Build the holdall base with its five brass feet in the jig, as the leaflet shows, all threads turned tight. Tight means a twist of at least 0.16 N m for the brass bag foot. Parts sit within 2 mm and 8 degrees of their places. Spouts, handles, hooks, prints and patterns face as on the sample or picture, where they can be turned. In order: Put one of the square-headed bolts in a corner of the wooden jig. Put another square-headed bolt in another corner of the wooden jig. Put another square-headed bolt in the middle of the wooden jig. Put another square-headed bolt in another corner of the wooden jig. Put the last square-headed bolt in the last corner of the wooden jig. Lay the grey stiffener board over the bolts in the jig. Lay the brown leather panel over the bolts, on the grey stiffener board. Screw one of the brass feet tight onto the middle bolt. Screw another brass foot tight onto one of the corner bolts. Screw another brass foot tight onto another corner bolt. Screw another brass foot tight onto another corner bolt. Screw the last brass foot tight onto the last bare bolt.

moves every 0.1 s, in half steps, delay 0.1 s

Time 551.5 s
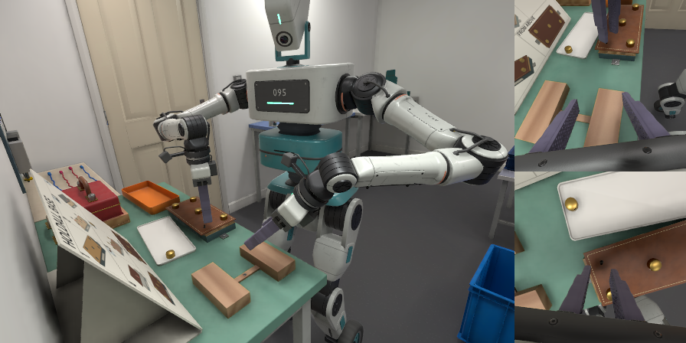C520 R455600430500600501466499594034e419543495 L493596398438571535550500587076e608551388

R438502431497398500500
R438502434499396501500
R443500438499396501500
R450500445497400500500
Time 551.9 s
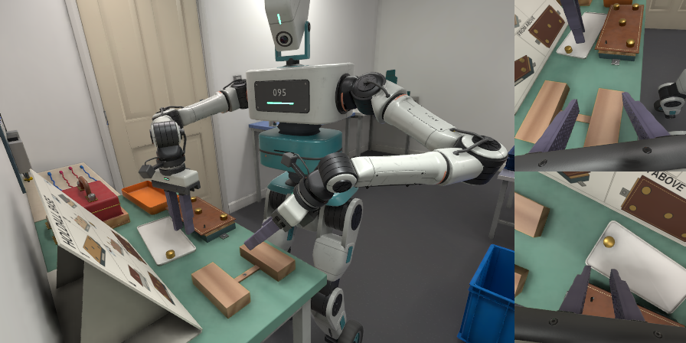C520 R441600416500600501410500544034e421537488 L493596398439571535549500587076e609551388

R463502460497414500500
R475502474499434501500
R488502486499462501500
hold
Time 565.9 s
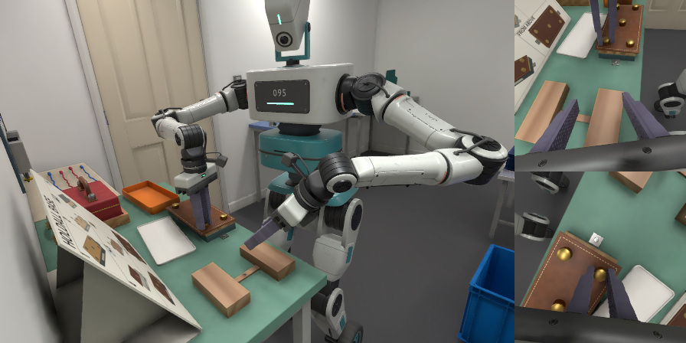C520 R454606431501600500445500416022e417540497 L493596398438571535550500587076e609551388

R499500499500620500500
R499502499501620501500
R500502500500620503500
R500500500499620501500
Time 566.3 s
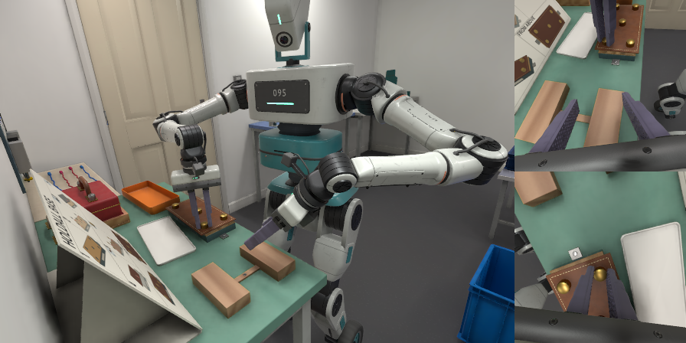C520 R453606431501600501400501491022e418543497 L493596398438571535550500587076e608551388

R500500500500620500500
R499502499500620500500
R499502499500620500500
R500502500500620500500
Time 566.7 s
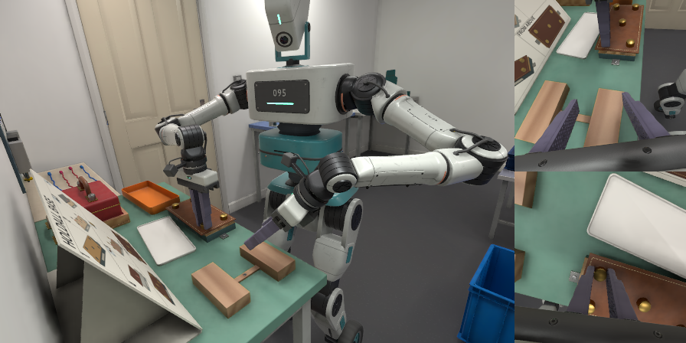C520 R454606431500600500431500572022e419547497 L493596398438571535550500587076e608551388

R499502499500620500500
R499502499501620501500
R499502499501620501500
R500502500500620500500e507516501
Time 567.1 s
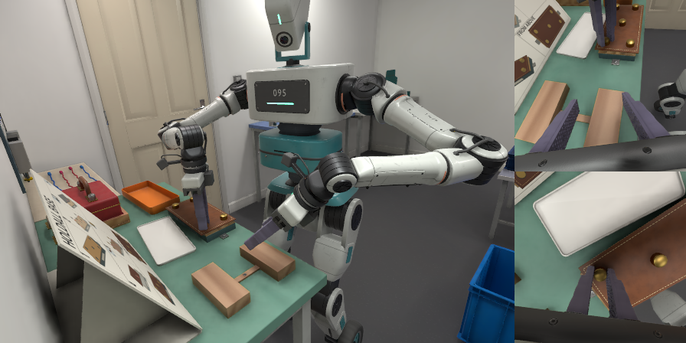C520 R454606431501600500514500599022e421551497 L493596398438571535550500587076e609551388

R500502500499610501500
R500502500500570500500
hold
R499502499500504500500
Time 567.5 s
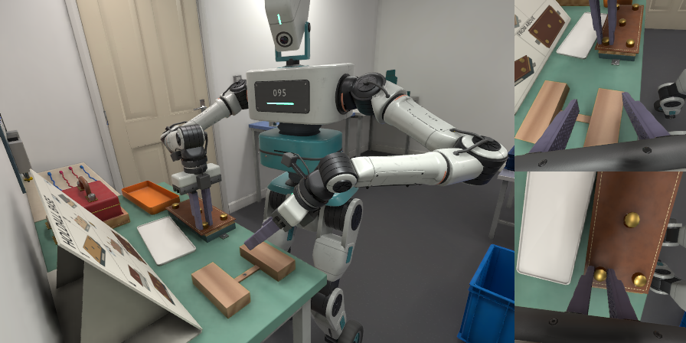C520 R454606431500600500577500564022e423555498 L493596398438571535550500587076e608551388

hold
R500502500500498500510
R500502500500492500509
R500502500500478500500
R500502500499440501500
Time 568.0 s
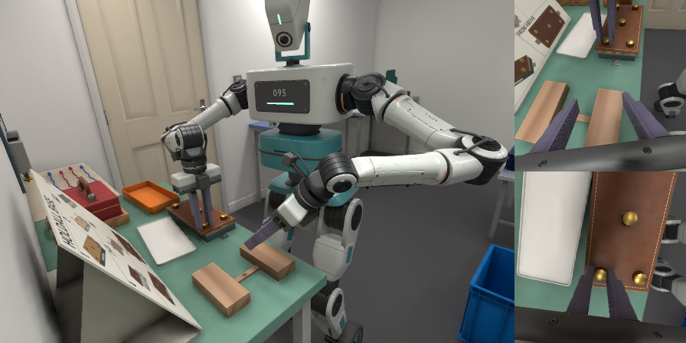C520 R454606431501600500577499564022e423555498 L493596398438571535550500587076e608551388

R500500500499402501500
R500498500500384500500
R500498500500380500500
R501498499500380500500
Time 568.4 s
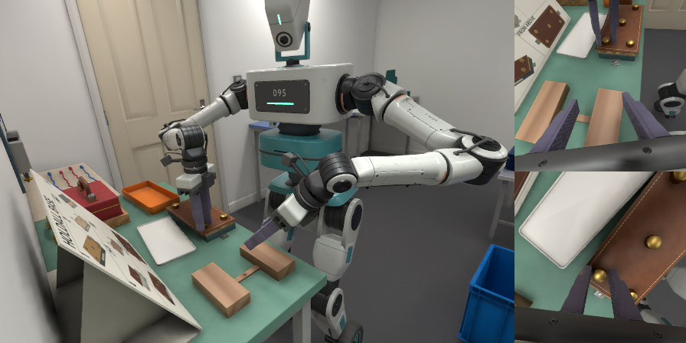C520 R453606431500600500524500597031e421551498 L493596398438571535550500587076e609551388

R500500500500380500500
R500500500500380500500
R499500499500380500500
R500500500500380500500
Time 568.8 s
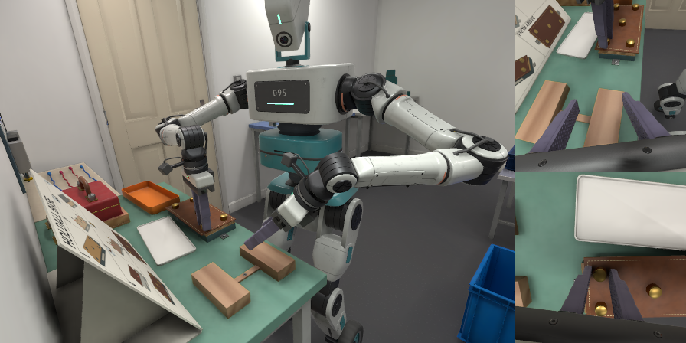C520 R453606431500600500439500579031e419547497 L493596398438571535550500587076e609551388

R500498500500380500500
R500500500499380499500
R500500500500380500500
R500500500500380500500
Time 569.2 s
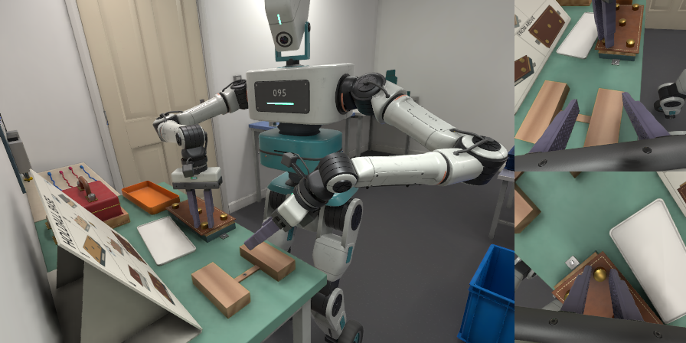C520 R453606431500600500400500501031e418543497 L493596398438571535550500587076e609551388

R501498499500380500500
R500500500500380500500
R500500500500380500500
R500500500500380500500
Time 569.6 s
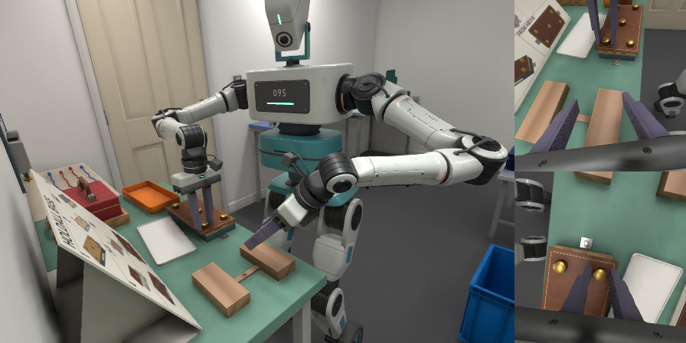C520 R454606431500600500437500422031e417539497 L493596398438571535550500587076e609551388

R500500500500380500500
R500500500500380500500
R500498500500380500500
R499500501500380500500
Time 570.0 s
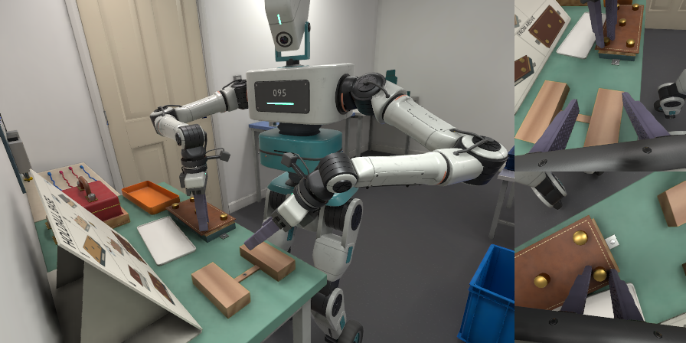C520 R454606431500600499522499402031e417537497 L493596398438571535550500587076e609551388

R500500500500380500500
R500500500501380501500
R500500500501380501500
R500500500500380500500
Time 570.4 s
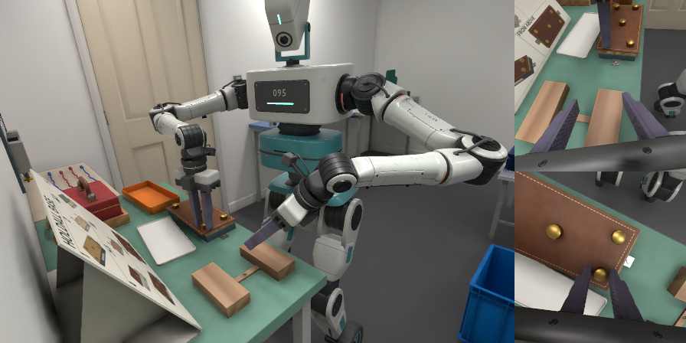C520 R453606431500600500590500456031e416534496 L493596398438571535550500587076e608551388

R500500500499390499484
R500500500500434500500
R500500500500482500500
R500500500500508500500
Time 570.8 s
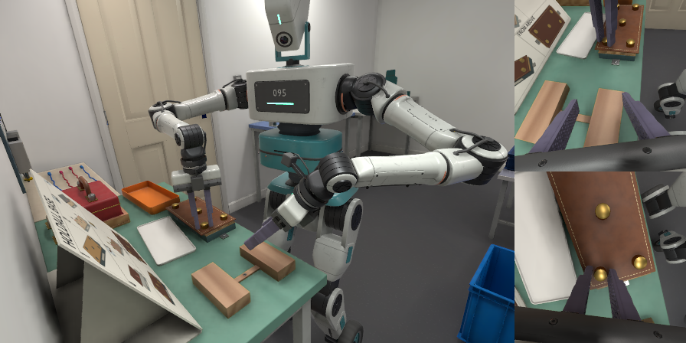C520 R453606431500600500596500528023e416533496 L493596398438571535550500587076e608551388

R500500500500522500500
R500500500500558500500
R500500500500598500490
R500500500500616500500
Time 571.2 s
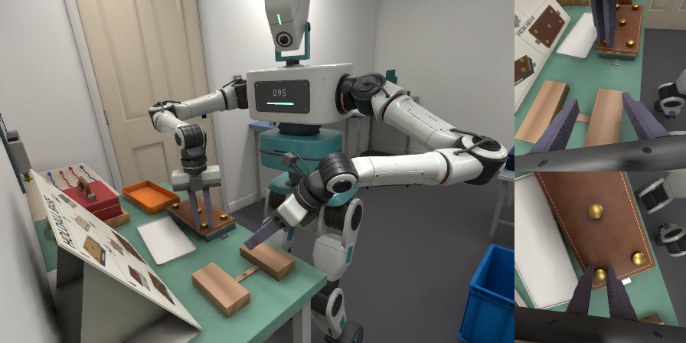C520 R453606431500600500600500507023e416533496 L493596398438571535550500587076e609551388

R500500500500620500500
R500500500500620500500
R501500499500620500500
R501500499499620499500
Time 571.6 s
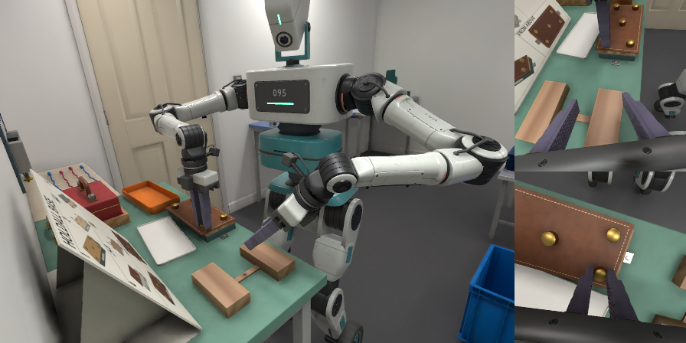C520 R453606431500600500569500427023e416535496 L493596398438571535550500587076e609551388

R500500500499620499500
R499500499500620500500
R499500499500620500500
R499500499500620500500
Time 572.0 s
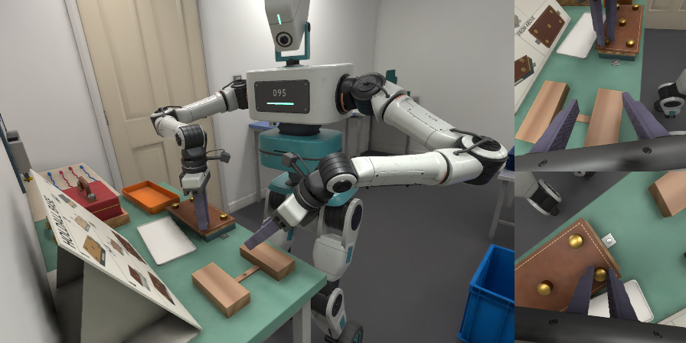C520 R454606431500600500486500401023e417538496 L493596398438571535550500587076e609551388

R499500499500620500500
R499500499499620501500
R499500499499620501500
R499500499499620501500
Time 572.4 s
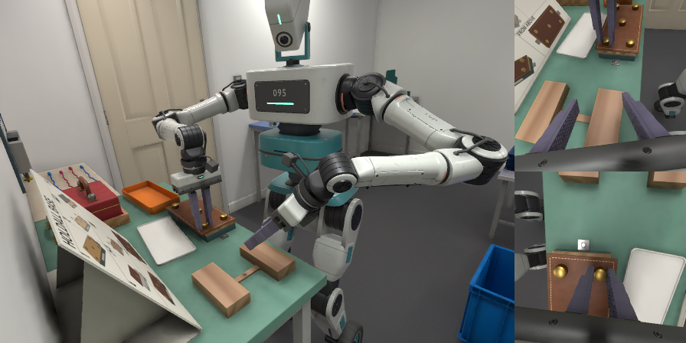C520 R454606431500600501414501450023e418541497 L493596398438571535550500587076e609551388

R499500499500620500500
R499500499500620500500
R499500499499620501500
R499500499500620503500
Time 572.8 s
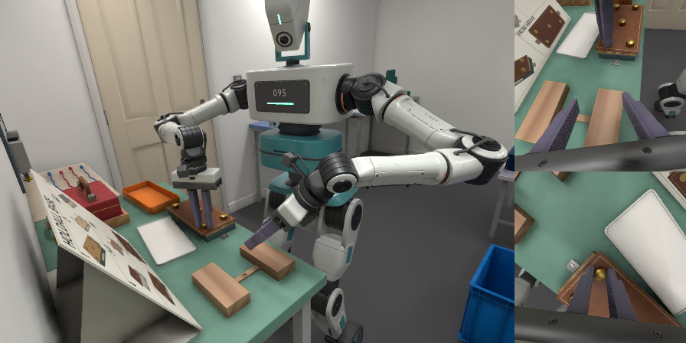C520 R454606431501600500407501536023e419545497 L493596398438571535550500587076e609551388

R499500499501620501500
R499500499500620500500
R500500500500620500500
R500500500500620500500
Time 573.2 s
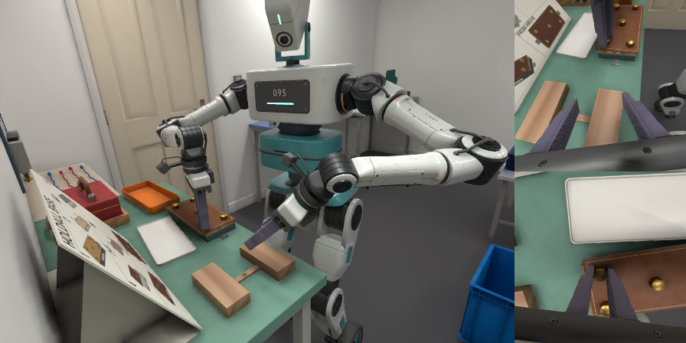C520 R454606431501600500471500596023e420549497 L493596398438571535550500587076e608551388

R500500500500620500500
R500500500501620501500e508516500
R500500500503610500500
R500500500501570499500
